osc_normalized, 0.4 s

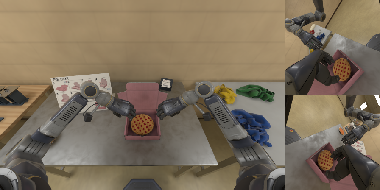R 430 -131 230, 21 7 -97, -25 97 1, 47, tips 15 14 124, 21 75 125, 4 76 125, -12 77 121, -27 79 110. L 426 93 229, 20 -7 -98, 23 97 -2, 46, tips 15 -14 124, 21 -76 126, 4 -76 125, -12 -77 122, -27 -78 109. Base. Head 0 45. Camera 115 0 713, 71 0 -71, 0 -100 0

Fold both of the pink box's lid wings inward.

[0.350, -0.056, 0.074, 0.073, -0.211, 0.328, 0.10, 0.002, 0.027, -0.002, 0.002, 0.000, -0.002, 0.000, -0.003, 0.001, 0.000, 0.000, 0.000, 0.000, 0.000, 0.000, 0.349, 0.286, 0.076, -0.071, -0.222, -0.333, 0.08, 0.000, -0.025, 0.000, 0.000, -0.010, 0.000, 0.003, -0.003, -0.001, 0.000, 0.000, 0.000, 0.000, 0.000, 0.000, 0.000, 0.000, 0.000, 0.000, 0.000]
